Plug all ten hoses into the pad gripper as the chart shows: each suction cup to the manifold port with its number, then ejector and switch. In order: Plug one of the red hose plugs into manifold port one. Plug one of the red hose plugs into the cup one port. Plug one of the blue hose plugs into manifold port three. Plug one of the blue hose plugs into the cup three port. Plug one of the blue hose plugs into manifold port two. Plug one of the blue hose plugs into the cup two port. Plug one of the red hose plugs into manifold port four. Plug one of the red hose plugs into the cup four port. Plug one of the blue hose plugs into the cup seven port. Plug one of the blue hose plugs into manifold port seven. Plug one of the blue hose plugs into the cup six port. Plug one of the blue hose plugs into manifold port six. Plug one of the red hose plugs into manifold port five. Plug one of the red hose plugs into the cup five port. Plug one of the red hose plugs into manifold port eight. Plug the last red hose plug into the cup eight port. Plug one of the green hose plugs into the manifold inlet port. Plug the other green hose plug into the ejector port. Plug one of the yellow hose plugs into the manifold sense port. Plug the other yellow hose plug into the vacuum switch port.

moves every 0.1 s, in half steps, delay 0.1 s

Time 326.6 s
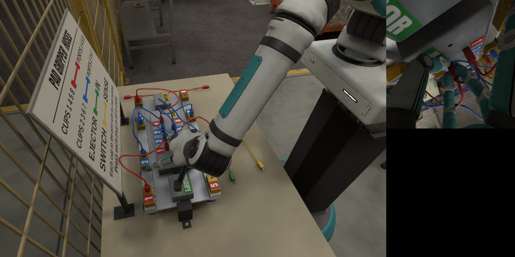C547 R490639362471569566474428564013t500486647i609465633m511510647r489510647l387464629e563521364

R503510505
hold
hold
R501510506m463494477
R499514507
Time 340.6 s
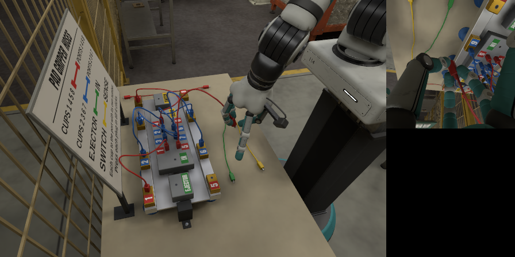C547 R529611361481596518411475537016t500486646i613464629m512513648r489512647l387463629e599480394

R471510428512516530500
R473528429513516531500m477498490r522496490
R475544436512514530500m477497490
R480562448510512526500m476497490r523496490
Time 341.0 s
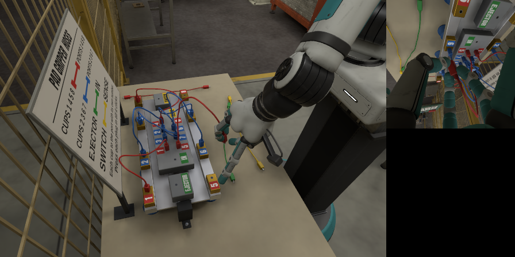C547 R521613346464588531423453543016t500486646i613463629m511512647r489512647l387463629e593486380

R486572460508510522500
R490572474504506514500r524496489
R494562485502502507500m475497489
R498542496r525496489
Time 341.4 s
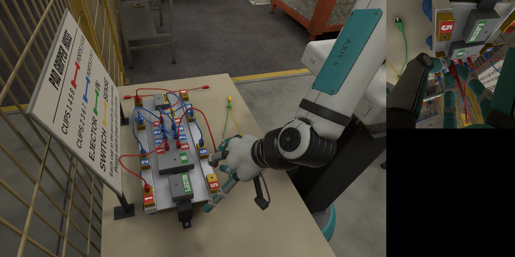C547 R517627336453579540434439545016t500486646i613463629m511513648r489512647l387463629e586499364

R502524501499500502500m474496488
Rr526496488
Rm473496488
R500498503m473496487r527496488
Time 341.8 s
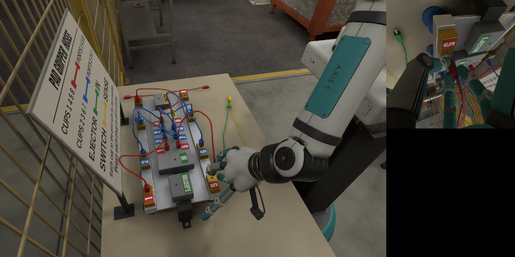C547 R517634336453578540436438545016t500486646i613463629m511513648r489512647l387463629e584504360

hold
Rm472495486r527496487
Rr528496487
R502504504502500501500m471495486
R500510503502500504500r529496486
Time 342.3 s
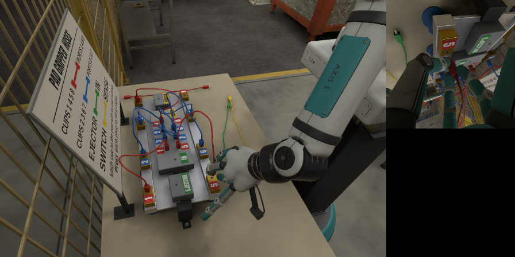C547 R517634336452578540435438545016t500486646i613463629m511513647r489512647l387463629e584504360

R500512503m470495485
R500510503
R500508503r530496485
R502508501m469494484
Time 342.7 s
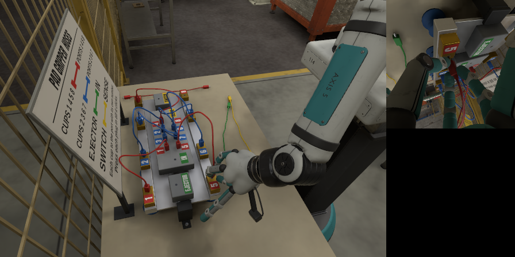C547 R516637336451577541436437544016t500486646i613463629m511513647r489512647l387463629e583505359

R503510503r531496485
R502510504r531496484
R502508504m468493483
Rr532495484
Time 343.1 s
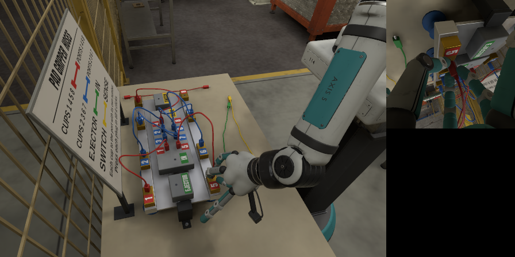C547 R516638336451577541437436544016t500486646i613463629m511513648r489512647l387463629e583507358

Rm468493482
Rr533495483
Rm467492482
R502508504m467492481r533494482
R502512507r534494482
R502516507m467491481
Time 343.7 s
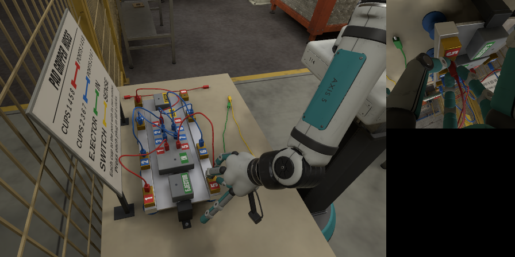C547 R516639336451577541437436544016t500486646i613463629m511513647r489513647l387463629e582507358

R501518508m466491480
R501520508m466490480r535493481
R502518507
Rt500497502m466489479r536493480
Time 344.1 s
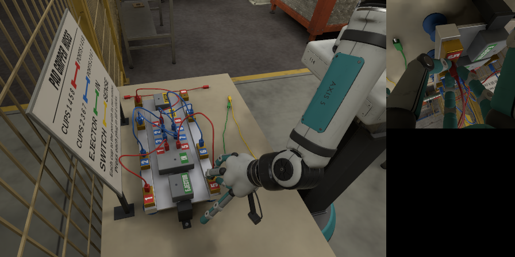C547 R516640336450577540437436544015t500489645i613463629m511514648r489513647l387463629e582508357

R503516505t500496502r536492480
R503510505t500495503m465489479
R502500504t500494503m465488478r537492479
R501498506t500494503
Rt500494503m464488477r537492479
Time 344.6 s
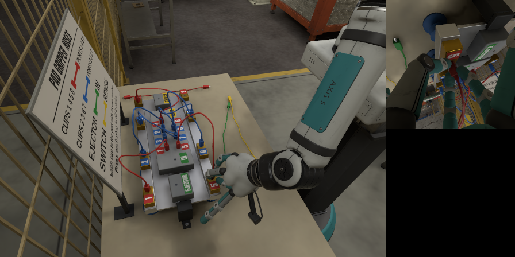C547 R516640336451577541437436544015t500488646i613463629m511513648r489513647l387463629e582508357

Rt500494503m464488477r538492478
Rm464488476
Rt500496503m470491483r532494484
Rt500499501i499500501m489496495r512498496l501500501
R503500503t500499500i498500502m495497498r506499498l502501502
Rt500499500i497501502m496498498r504499498
Ri497501502l502501502
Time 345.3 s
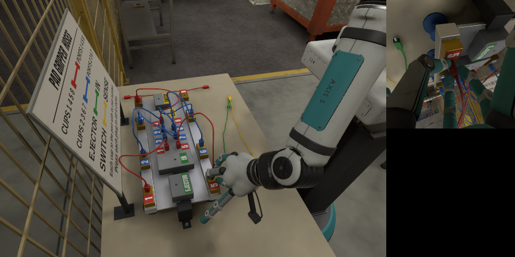C547 R516639336451577540437437544015t500488646i612463629m512513648r488512648l388463630e582507358

Rt500498500i499501501m496499498r504500498
Rt500494501i502499499m498502499r502503499l499500500
Rt500491501i503499498m501505499r500505499l498499498
Rt500490501m501505499r499506499
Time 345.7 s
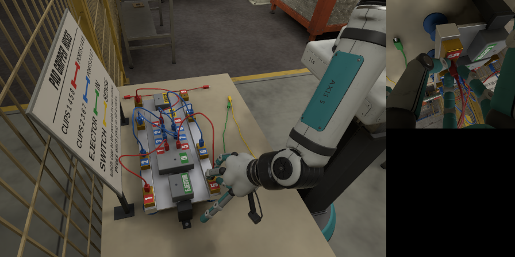C547 R516640336451577540437437544017t500487645i611464631m513513648r487513647l389464631e582507357

Rt500489502i501500499m500505499r500506500l499499498
Rt500489503m500504499r500505500l497499497
Rt500488504l497499498
Rt500488505
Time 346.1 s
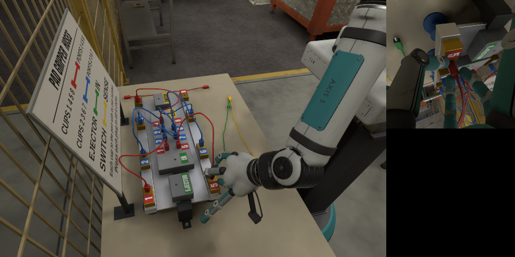C547 R516639336451577540437437544027t500483644i612464630m514519646r486519647l390464632e582507358

Rt500487505i502499498m500500501r500499500
R502502501t500484505m501501500r499500500
R502500501t500482505r498501500
R502498501t500481506m501501500
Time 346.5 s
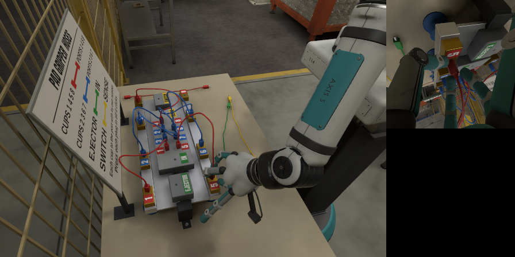C547 R516639336451577540437437544029t500481644i612463630m514520647r486520647l388463629e582507358

R503492503t500481506r499501500
R503484503t500482506
R507466501t500483505
R510448498t500500501
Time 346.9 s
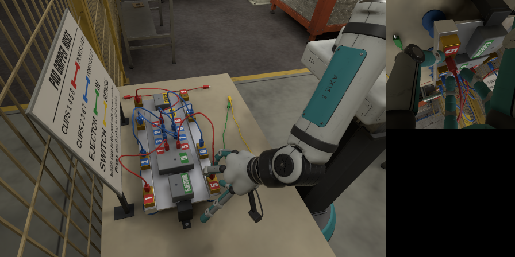C547 R517637336451577540436437544041t500467648i613463629m515521646r485521647l388463629e583506358

R516436493t500511498
R520434491t500512497
R523434488t500508497
R523434488
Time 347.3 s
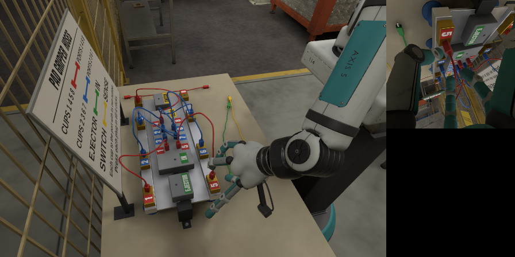C547 R519625334451577540436437544038t500470648i613463629m515521646r485521647l388463629e588499363

R516454493
R507480498t500501500
R502496501
hold
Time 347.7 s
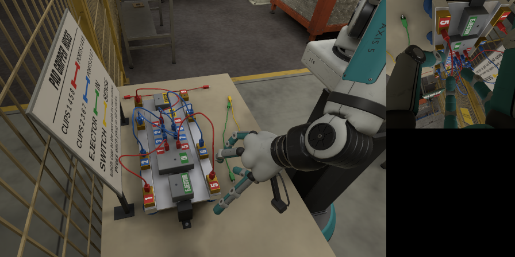C547 R522616332451577540436437544036t500474646i613463629m515521646r485521647l388463629e593494366

hold
R502490504
R502478504
R500456503
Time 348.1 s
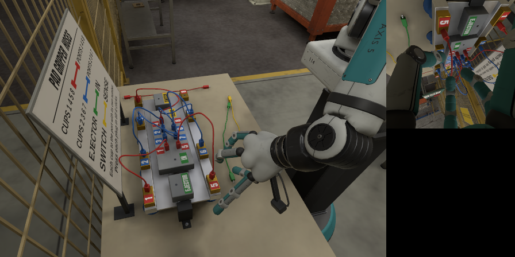C547 R522615332451577541436437544036t500474647i613463629m515521646r485521647l388463629e593494366

R500436503
R502424501
R503422503
R502436501
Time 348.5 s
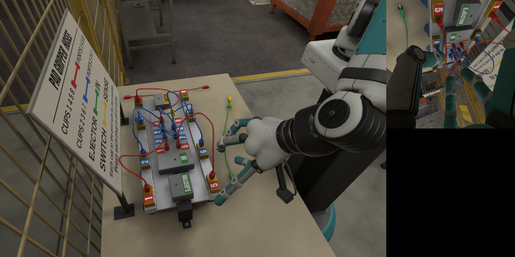C547 R522604332451577540436437544036t500474647i613463629m515521646r485521647l388463629e596489372

R500456503
R500476503
hold
hold
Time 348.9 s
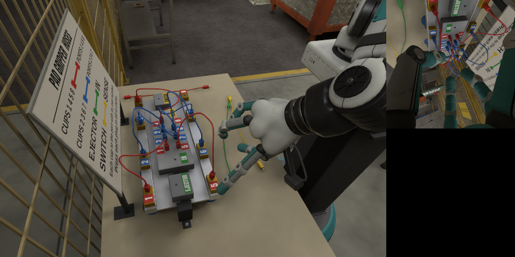C547 R522594332451577540436437544036t500474647i613463629m515521646r485521647l388463629e599486376

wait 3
R502498504
hold
R502498504
hold
hold
B500498500
B501490500
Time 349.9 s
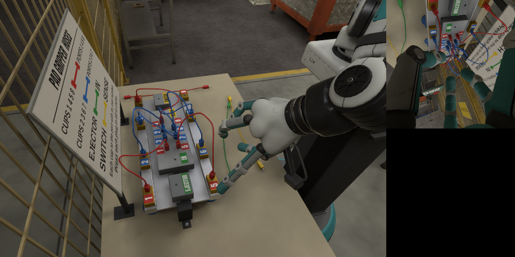C547 R522594332451577541436437544036t500474647i613463629m515521646r485521647l388463629e599486376

B503477500
B504462500
B505450500
B506443499
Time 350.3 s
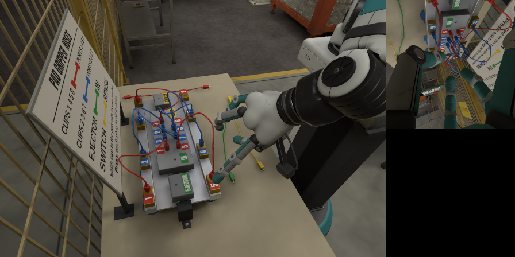C547 R520594340451577541437437544036t500474647i613463629m515521646r485521647l388463629e596486385

B507440499
B507442500
B506448500
B505458500
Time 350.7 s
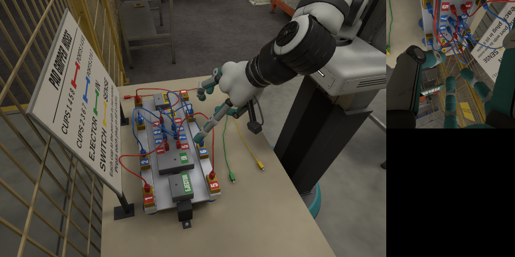C547 R511594364451577540437437545036t500474647i613463629m515521646r485521647l388463629e588486408

B503471500
B501485500
hold
hold
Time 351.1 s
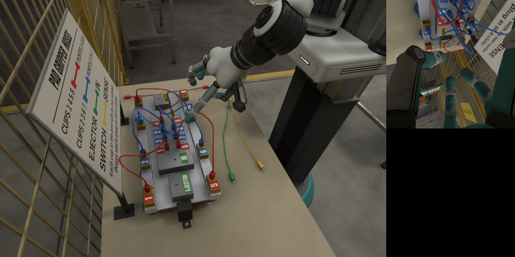C547 R506594377451578540436437545036t500474647i613463629m515521646r485521647l388463629e583486420

hold
hold
hold
hold
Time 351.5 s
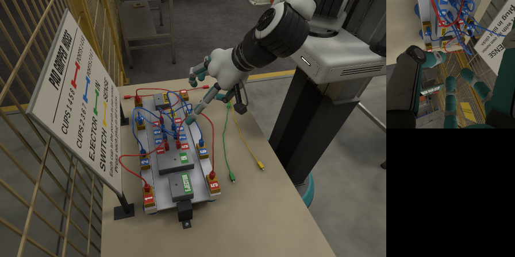C547 R507594376451577541437437544036t500474647i613463629m515521646r485521647l388463629e583486420

hold
hold
R503494515503498497500
R503488531505496491500
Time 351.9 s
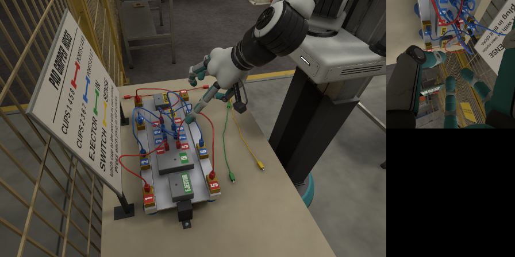C547 R507594377451577541437437544036t500474647i613463629m515521646r485521647l388463629e583486421

R504482555510494485500
R505480576515492479500
R507484590517490473500
R506490597515488469500
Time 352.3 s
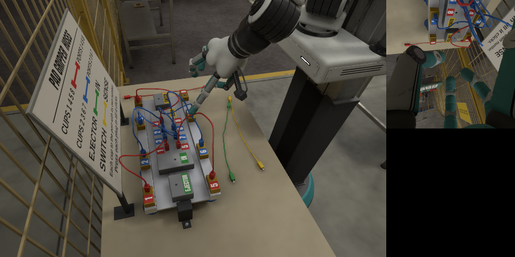C547 R508591387458579544428441537036t500474647i613463629m515521646r485521647l388463629e585483427

R506494600515490466500
R506496603515492466500
R508498604512494466500
R507500606509494464500
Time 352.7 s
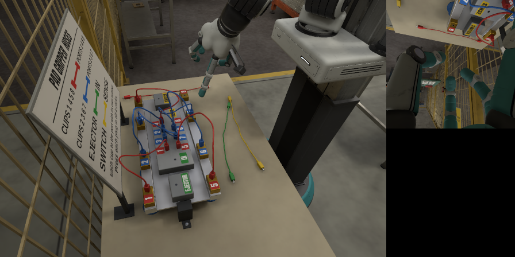C547 R509590408474583550413457525036t500474647i613463629m515521646r485521647l388463629e586480435

R507500606505494463500
R506506603503496461500
R505516592502496463500
R503530579500496462500
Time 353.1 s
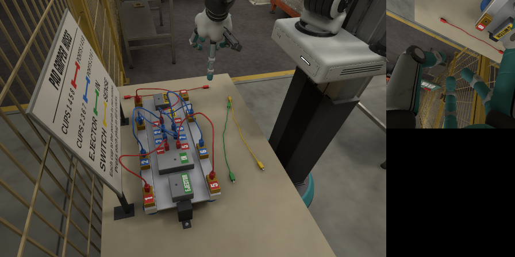C547 R512591430495585552404482520036t500474646i613463629m515521646r485521647l388463629e585478443

R502542564499494463500
R501552552497494462500
R502560545496494463500
R502562542493494464500
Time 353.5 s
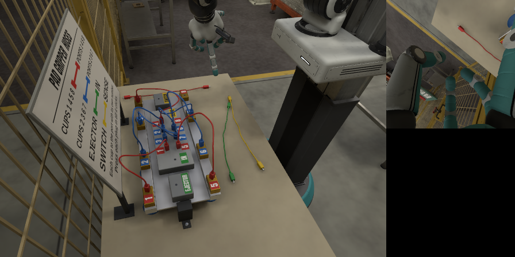C547 R513599444517584551402510516036t500474647i613463629m515521646r485521647l388463629e574482443

R502562542491492464500
R502562542488494464500
R503564544485494467500
R504566542482496468500
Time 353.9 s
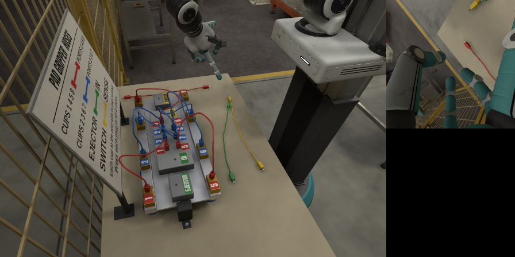C547 R514613452538580547408537510036t500474646i613463629m515521646r485521647l388463629e559490444

R503566544480496468500
R502568542478496470500
R503568544476498473500
R503570547473498476500
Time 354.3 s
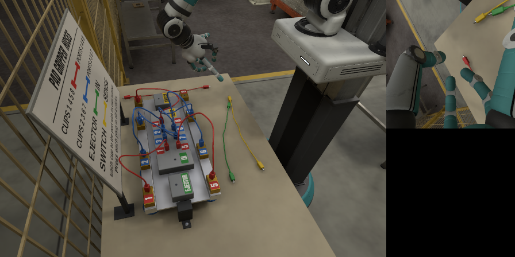C547 R514627461555575536419559500036t500474647i613463629m515521646r485521647l388463629e544502448

R503572547474500479500
R503576547475502480500
R503576541481504485500
R503570531488504493500
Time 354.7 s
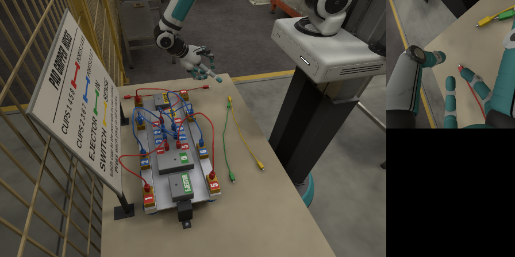C547 R515643470568570522431571487036t500474646i613463629m515521646r485521647l388463629e533516457

R503552518494502498500
R504534508498502499500
R502516504
hold
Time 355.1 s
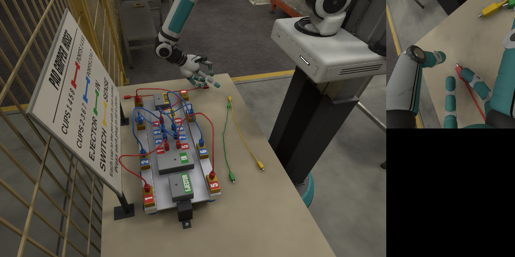C547 R516655474572568516434573485036t500474646i613463629m515521646r485521647l388463629e527527462

hold
hold
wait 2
R501498498
hold
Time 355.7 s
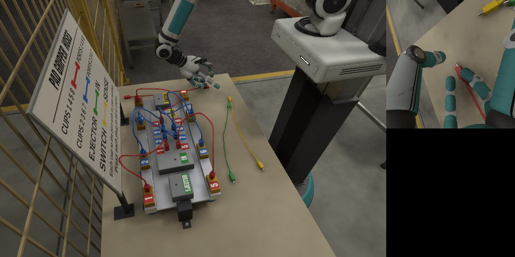C547 R516656474572568516434573485036t500474646i613463629m515521646r485521647l388463629e527528462

R501498498
hold
hold
R503510503
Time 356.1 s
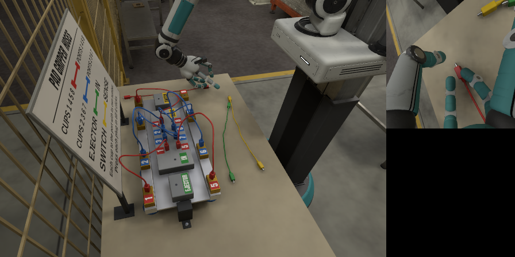C547 R516655474572568516434573485036t500474646i613463629m515521646r485521647l388463629e527528462

R503522503
R503526503
R502524501
R502518501
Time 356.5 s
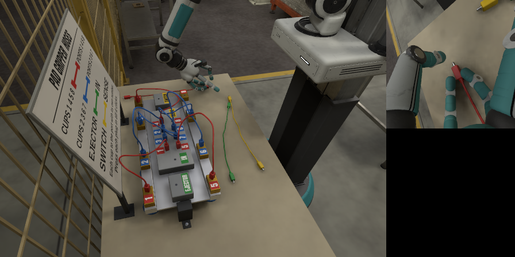C547 R516660474572568516434573485036t500474646i613463629m515521646r485521647l388463629e526531462

R502510501t500502500m499499500r501499500
R500508500t500505500m497497500r503497500
R500508500r503498501
Rt500505500m497498501r503499501
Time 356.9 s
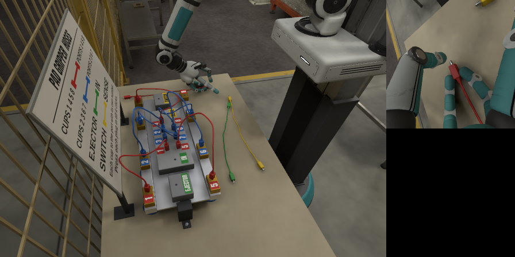C547 R515662474571568516433573485028t500477647i613463629m514516646r486516646l388463629e525533462

Rt500505500m500503501r501503501
Rt500505500
R504502501t500505500
Rt500505500
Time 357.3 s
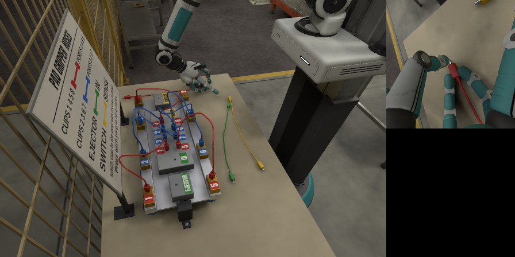C547 R515662474571568516433573485022t500483647i613463629m513515646r487515646l388463629e525533462

Rt500505500
Rt500505500
Rt500505500
Rt500505500
